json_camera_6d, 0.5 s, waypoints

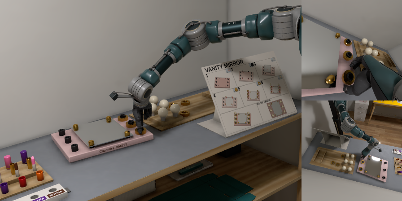R -45 107 1622, 7 94 33, -5 -32 95, 61, tips 15 9 125, 23 85 126, 6 85 126, -10 40 65, -22 39 58. Base. Camera 677, -7 -94 -32
{"arm": {"position": [-0.045, 0.107, 1.622], "rotation": [-0.997, 0.080, -0.022, -0.047, -0.323, 0.945], "gripper": 0.061, "thumb": [0.015, 0.009, 0.125], "index": [0.023, 0.085, 0.126], "middle": [0.006, 0.085, 0.126], "ring": [-0.010, 0.040, 0.065], "little": [-0.022, 0.039, 0.058]}, "base": [0.000, 0.000, 0.000]}

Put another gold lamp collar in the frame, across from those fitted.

{"arm": {"position": [-0.014, 0.030, 1.659], "rotation": [-0.994, 0.093, -0.063, -0.090, -0.319, 0.944], "gripper": 0.061, "thumb": [0.015, 0.009, 0.125], "index": [0.023, 0.084, 0.126], "middle": [0.006, 0.085, 0.126], "ring": [-0.010, 0.040, 0.066], "little": [-0.021, 0.039, 0.060]}, "base": [0.000, 0.000, 0.000]}
